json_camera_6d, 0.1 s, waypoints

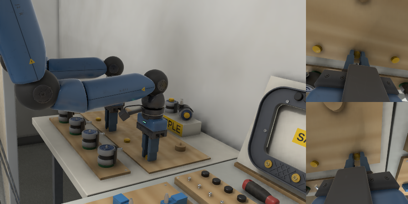R -11 160 937, -7 96 27, 53 26 -81, 21. L -157 91 1148, -7 96 27, 53 26 -81, 21. Base. Camera 417, 7 -96 -27
{"right": {"position": [-0.011, 0.160, 0.937], "rotation": [0.844, -0.082, 0.530, 0.531, 0.264, -0.805], "gripper": 0.021}, "left": {"position": [-0.157, 0.091, 1.148], "rotation": [0.846, -0.081, 0.527, 0.528, 0.263, -0.807], "gripper": 0.021}, "base": [0.000, 0.000, 0.000]}

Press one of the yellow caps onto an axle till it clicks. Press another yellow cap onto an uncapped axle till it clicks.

{"right": {"position": [-0.011, 0.145, 0.933], "rotation": [0.844, -0.084, 0.529, 0.532, 0.258, -0.807], "gripper": 0.000}, "left": {"position": [-0.155, 0.077, 1.144], "rotation": [0.848, -0.081, 0.524, 0.525, 0.260, -0.810], "gripper": 0.000}, "base": [0.000, 0.001, 0.000]}
